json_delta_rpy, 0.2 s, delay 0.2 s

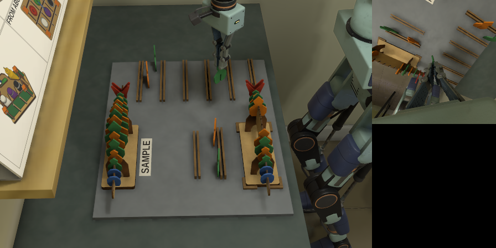R 474 64 206, -1 -1 -100, 60 -80 0, 3. Base. Camera 672 1150 1097, -6 -69 -72, -99 10 -1

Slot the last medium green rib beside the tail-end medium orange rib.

{"arm": {"position": {"x": -17.0, "y": 25.6, "z": 15.5}, "rotation": {"roll": -0.4, "pitch": 0.6, "yaw": -8.3}, "grip": 0.00}}
